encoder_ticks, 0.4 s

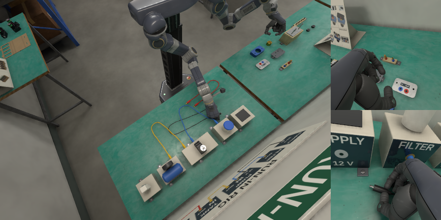R joints -65 42 87 86 -26 -50 9, 568 -101 -1, 17 33 -93, 89 -45 1, 1, tips 18 34 107, 18 56 108, 6 43 71, -10 40 63, -21 39 57. L joints 83 44 -40 116 43 -100 36, 408 443 229, 25 -27 -93, -73 -69 0, 14, tips 17 -26 107, 17 -67 108, 6 -43 74, -10 -40 66, -22 -39 59. Torso joints 578. Base. Camera 716 -514 1004, -37 13 -92, 57 81 -11
1304,2527,3033,3025,1755,1485,2148,1,18,34,107,18,56,108,6,43,71,-10,40,63,-21,39,57,2992,2544,1598,3363,2537,905,2461,14,17,-26,107,17,-67,108,6,-43,74,-10,-40,66,-22,-39,59,578,0,0,2048

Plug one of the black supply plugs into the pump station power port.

1275,2522,3046,3069,1763,1455,2150,0,19,42,102,21,47,104,6,43,66,-10,40,59,-20,40,54,2993,2544,1599,3364,2538,904,2461,14,17,-27,106,17,-68,108,6,-43,74,-10,-40,65,-21,-39,59,578,0,0,2048
